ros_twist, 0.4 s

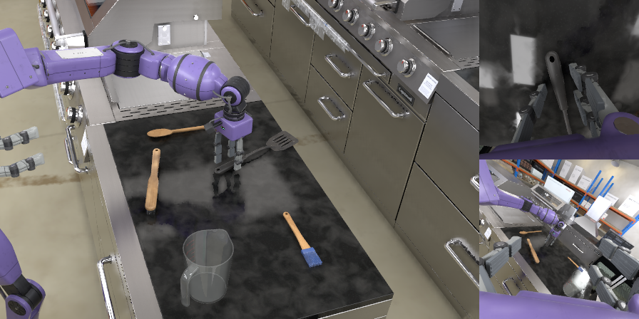R 382 -72 446, 21 97 -15, 95 -16 28, 128. L 570 562 32, 0 0 -100, -91 41 0, 50. Camera 1158 -778 1190, -30 72 -62, 90 43 6

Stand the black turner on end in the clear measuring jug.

right_twist: {linear: {x: 0.000, y: 0.000, z: 0.000}, angular: {x: 0.00, y: 0.00, z: 0.00}}
right_gripper: {position: 0.128}
left_twist: {linear: {x: 0.000, y: -0.001, z: -0.025}, angular: {x: 0.00, y: 0.00, z: 0.00}}
left_gripper: {position: 0.051}
